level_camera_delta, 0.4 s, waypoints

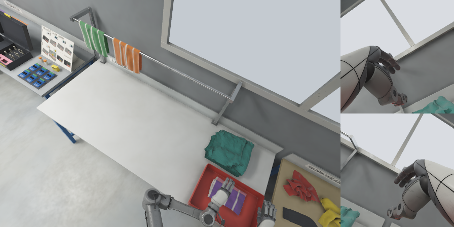R 674 1150 116, 32 44 84, 22 -90 38, 61, tips 12 12 134, 25 89 135, 7 89 135, -11 90 132. L 483 1150 227, 56 43 71, -22 90 -38, 61, tips 12 -12 134, 25 -90 135, 7 -89 135, -12 -90 132. Base. Camera 1461, 9 84 53, 99 -11 0

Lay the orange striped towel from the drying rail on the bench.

R500500500500500500501t500500500i500500500m500500500r500500500 L500500500500500500501t500501499i500500500m500500500r500500500 B503518500
